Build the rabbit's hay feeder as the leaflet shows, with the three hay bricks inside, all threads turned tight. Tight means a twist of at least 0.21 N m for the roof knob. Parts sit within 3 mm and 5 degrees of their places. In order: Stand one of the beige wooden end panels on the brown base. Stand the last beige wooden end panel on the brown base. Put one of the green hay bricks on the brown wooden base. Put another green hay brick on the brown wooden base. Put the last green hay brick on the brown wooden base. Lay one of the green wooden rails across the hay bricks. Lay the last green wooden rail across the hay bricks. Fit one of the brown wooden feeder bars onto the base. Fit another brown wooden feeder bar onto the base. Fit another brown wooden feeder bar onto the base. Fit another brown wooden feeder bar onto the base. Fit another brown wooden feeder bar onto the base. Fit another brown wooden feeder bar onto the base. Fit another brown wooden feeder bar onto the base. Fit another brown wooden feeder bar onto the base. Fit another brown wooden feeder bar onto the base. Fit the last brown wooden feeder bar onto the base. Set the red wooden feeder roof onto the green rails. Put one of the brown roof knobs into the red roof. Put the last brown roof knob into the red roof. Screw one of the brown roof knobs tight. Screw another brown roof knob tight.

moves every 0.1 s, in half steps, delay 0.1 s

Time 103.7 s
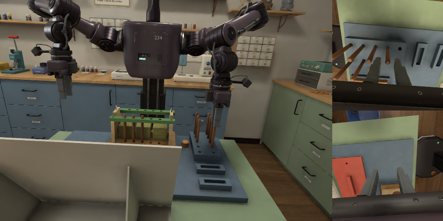C519 R411548421500600500502500600036e369465480 L546565409500600501497501400025e587468466

L500502503
hold
hold
L500498503500500500474
hold
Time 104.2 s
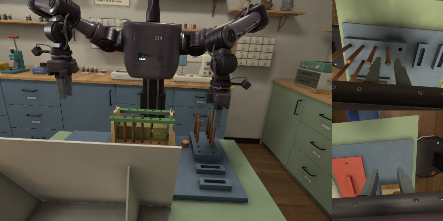C519 R411548421500600500502500600036e369465480 L546566409500600500497500400025e587470466

hold
hold
hold
hold
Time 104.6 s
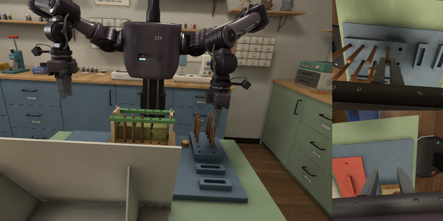C519 R411548421500600500502500600036e369465480 L546565409500600500497500400008e587470466

L501496501
L501480501
L500464503
L498452504
L494446503
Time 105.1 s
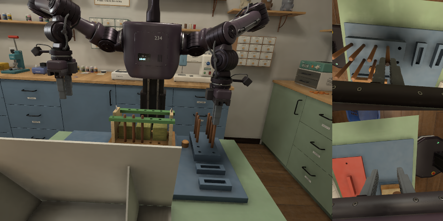C519 R411548421500600500502500600036e369465480 L546562409500600500497500400008e587468467

L480436502
L463430504
L443430506e457454491
L426436508e442444490
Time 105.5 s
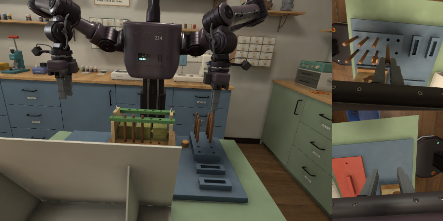C519 R412548421500600500502500600036e369465480 L542548409500600500497500400008e585463468

L418444508e438454486
L415450508e435458489
L415454508e434464487
L413460509e433472486
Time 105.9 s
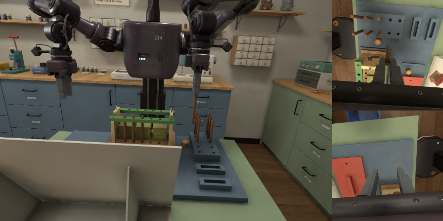C519 R411548421500600500502500600036e369465480 L524535410500600500497500400008e572452467

L410464509e427470491
L410466509e425474492
L413470509e430486488
L420478508e436496486
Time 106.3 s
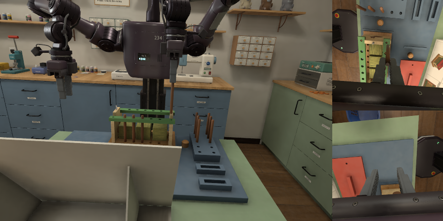C519 R411548421500600500502500600036e369465480 L504527412500600500498500400008e557445465

L440490506e451502488
L462498505
L484500504
hold
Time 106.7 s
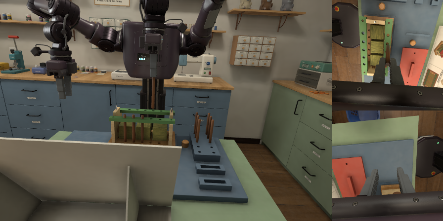C519 R411548421500600500502500600036e369465480 L490524412500600500498500400008e547444463

hold
hold
L501500504
hold
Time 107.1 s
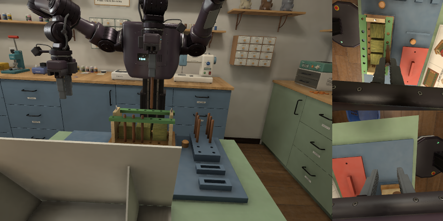C519 R411548421500600500502500600036e369465480 L489524412500600500498500400008e547444463

L503510503
L503528503
L501538501
L501536501
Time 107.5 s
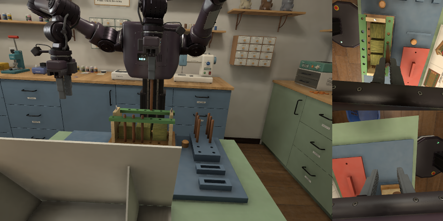C519 R411548421500600500502500600036e369465480 L489527413500600500497500400008e547446462

L501528504
L501522504
L503524503
L503532503
